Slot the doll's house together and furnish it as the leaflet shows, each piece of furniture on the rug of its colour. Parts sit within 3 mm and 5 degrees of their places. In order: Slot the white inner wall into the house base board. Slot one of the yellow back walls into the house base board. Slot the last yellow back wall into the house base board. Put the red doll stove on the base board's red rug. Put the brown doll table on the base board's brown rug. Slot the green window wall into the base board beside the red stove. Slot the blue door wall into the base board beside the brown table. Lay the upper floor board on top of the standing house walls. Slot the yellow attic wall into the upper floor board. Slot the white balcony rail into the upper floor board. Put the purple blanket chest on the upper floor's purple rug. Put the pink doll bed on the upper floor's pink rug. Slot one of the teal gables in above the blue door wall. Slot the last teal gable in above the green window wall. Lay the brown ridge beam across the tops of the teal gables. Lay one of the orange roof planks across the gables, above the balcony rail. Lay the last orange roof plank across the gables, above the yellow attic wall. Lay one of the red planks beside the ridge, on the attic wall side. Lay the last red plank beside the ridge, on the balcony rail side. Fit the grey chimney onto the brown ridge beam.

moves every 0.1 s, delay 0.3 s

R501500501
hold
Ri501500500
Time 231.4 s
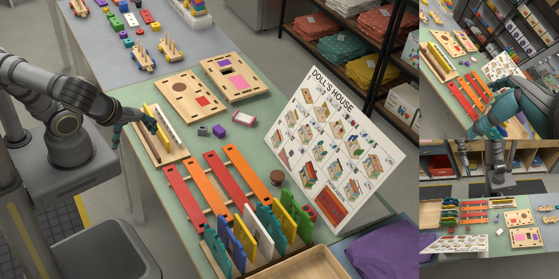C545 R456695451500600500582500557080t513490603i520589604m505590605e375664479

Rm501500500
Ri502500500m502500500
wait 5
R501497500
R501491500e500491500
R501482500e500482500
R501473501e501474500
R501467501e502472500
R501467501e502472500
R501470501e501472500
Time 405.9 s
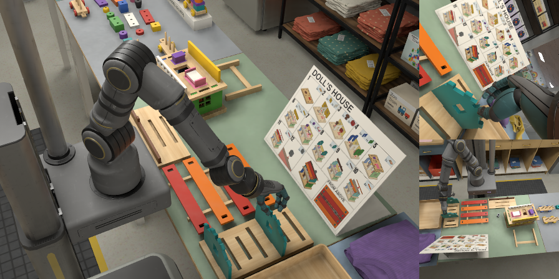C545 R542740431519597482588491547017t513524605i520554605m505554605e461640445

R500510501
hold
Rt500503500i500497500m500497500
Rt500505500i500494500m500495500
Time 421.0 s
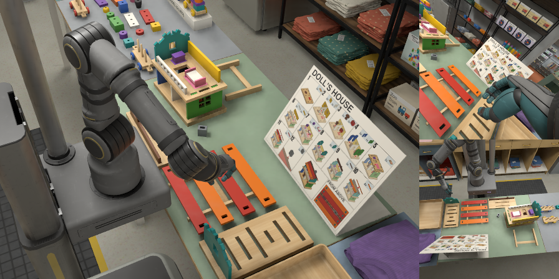C545 R507715427489597520584498554017t513524604i520554605m505554606e446636450

R500546487
R500529495
hold
hold
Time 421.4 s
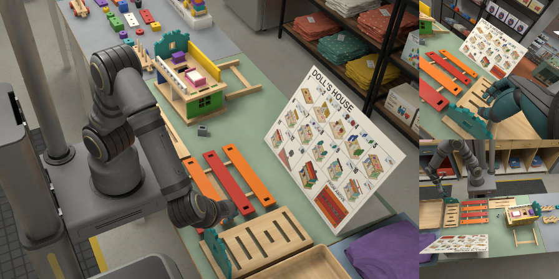C545 R507732414489597522589500546017t513524604i520554605m505554606e456639440

hold
hold
hold
hold
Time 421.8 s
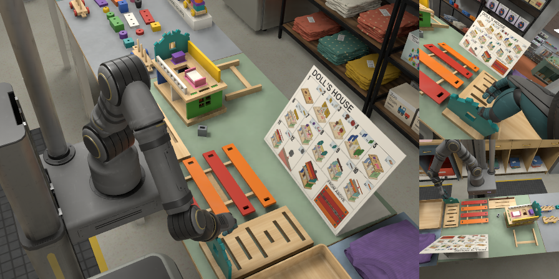C545 R507739413489597522589500545017t513524604i520554605m505554606e459641437

R501500501
R501501502
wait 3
R501509501
R501518501
R500524501501500500500
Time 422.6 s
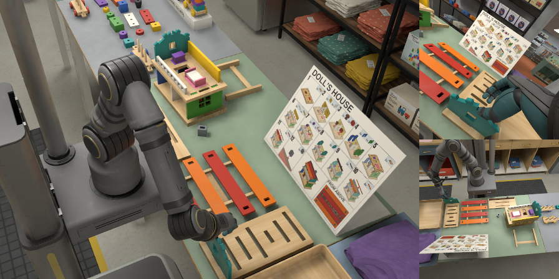C545 R507740413489597522589501545017t513524604i520554605m505554606e459641437

R500524501
R500517501
hold
hold
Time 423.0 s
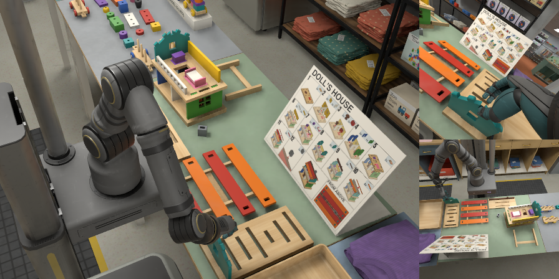C545 R507744413488597522589500545017t513524604i520554605m505554606e461643435

Rt500502500i500498500m500496499
Rt500504500i500496500m500494499
Ri500496500
Rt500504500i500496500m500495500
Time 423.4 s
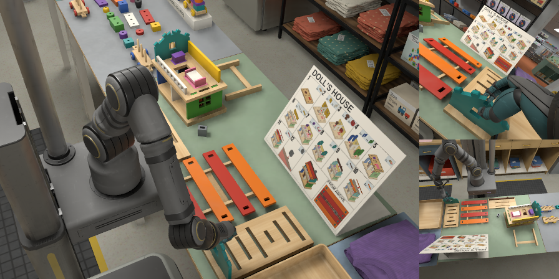C545 R507748414489597523589500545017t513524604i520554605m505554606e463645432

Rt500504500i500496500m500496500
Rt500504500i500495500m500495500
Rt500499500i500495500m500501500
Rt500502499i500499499m500499499
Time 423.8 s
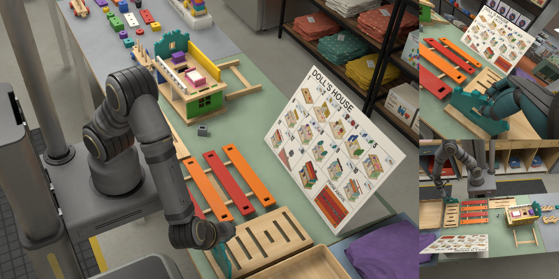C545 R507748414489597523589500545009t513528604i520550605m505549605e463645432

Rt500507498i499499499m500497498
Rt500508498
hold
hold
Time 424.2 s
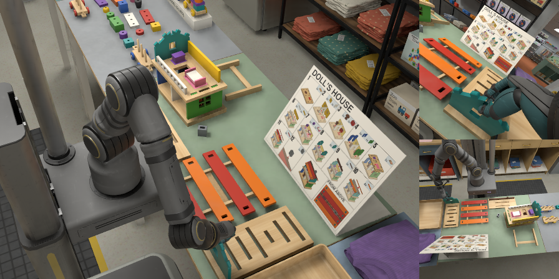C545 R507748414489597522589500545007t513527605i521546606m505547605e463645432

R501492500
R502483502500501499500i500498499
R505472511500503499500
R510465523500505500500
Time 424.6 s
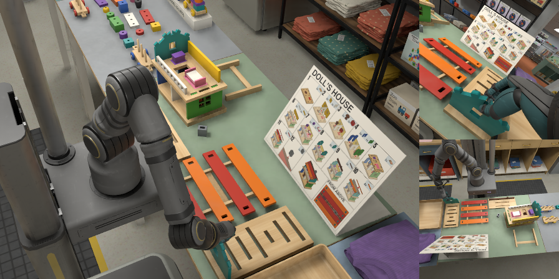C545 R507748414489597523589500545005t513529604i520548605m506547605e463645432

R518465540500508500500
R525470557500511500500
R530478568500514500500
R532484574500515500500
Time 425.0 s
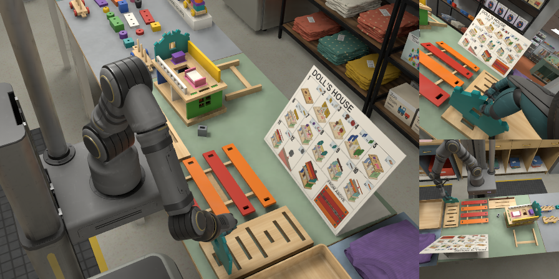C545 R509740418490597523591500542005t513529604i520548605m506547605e457640440

R533488576501516500500
R533490577501516500500
R533491577501516500500
R533491576500516499500
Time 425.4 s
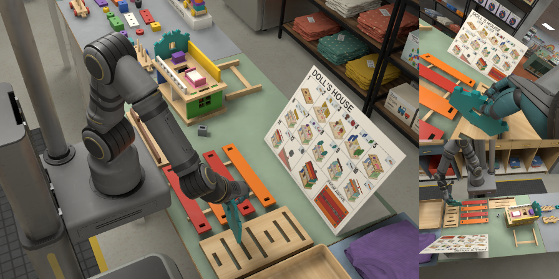C545 R519733439493597523596500528005t513529604i520548605m506547605e449636452

R529491569500514499500
R525492560500513499500
R521493553501512499500
R517493546501510499500
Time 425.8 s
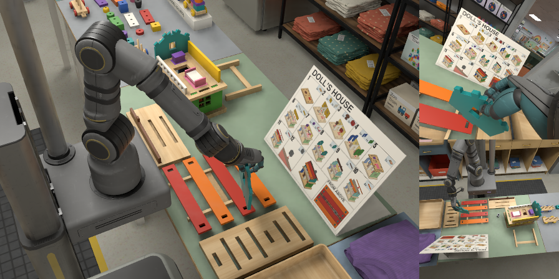C545 R529730463497597524599501510005t513529604i520548605m506547605e446635457

R514493540501509499500
R511493535501508499500
R510494532501507499500
R509495530501507499500
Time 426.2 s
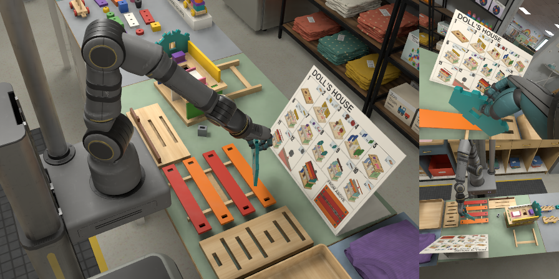C545 R535728478500597524600501499005t513529604i520548605m506547605e448635458

R508496533501508500500
R508494544501512500500
R508491556501516499500e514505521
R504488567500520499500
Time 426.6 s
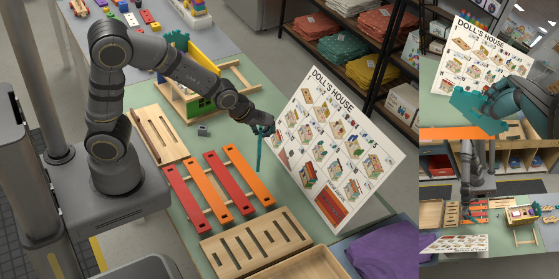C545 R538727489502597524600500491005t513529604i520548605m506547605e450636460

R497486575500523498500t501505499
R484485577500526499500
R471485576501527499500
R457485570501528499500
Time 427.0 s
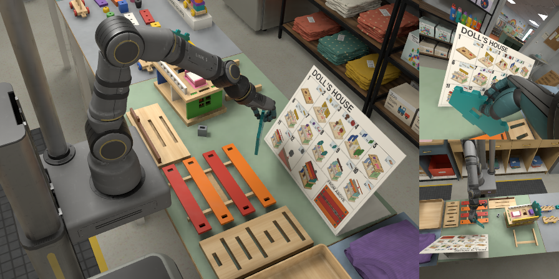C545 R540725506505597524597501476005t513529604i520548605m506547605e455637465

R446485562501528500500
R438485556500528500500
R434486551500527500500
R434489547500526500500
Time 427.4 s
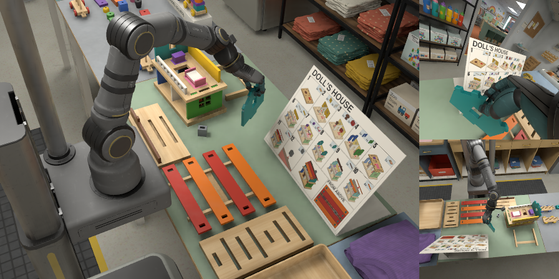C545 R531719533514597521584500446006t513529605i520548605m506547605e458642479

R438493544500524500500
R450500535500520501500
R464508524500514501500
R480509513500508501500
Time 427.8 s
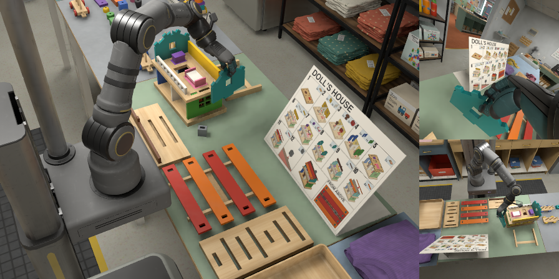C545 R511715550520597516564500423006t513529605i520548605m506547605e457647492

R491506505
hold
hold
hold
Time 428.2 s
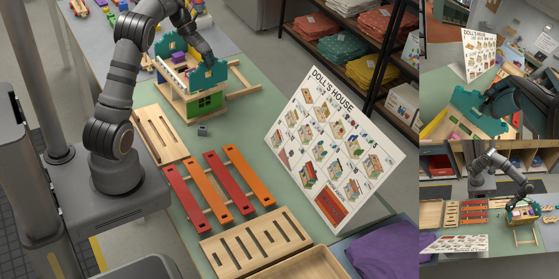C545 R499717558522597513552500414006t513529605i520548605m506547605e456652499

hold
hold
hold
R501499498
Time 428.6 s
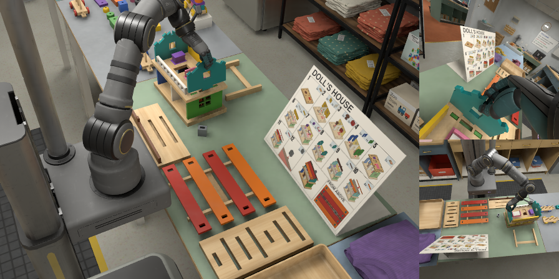C545 R499717558522597513551500414006t513529605i520548605m506547605e456652499

hold
hold
hold
R499502502500499501500
R498504504500498501500
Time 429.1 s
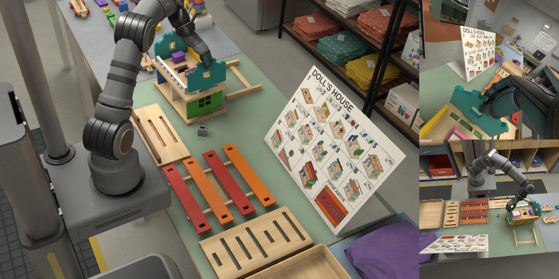C545 R499717558522597513551500414006t513529605i520548605m506547605e456652499

R496505506500497502500
R496505506500496502500
hold
hold
hold
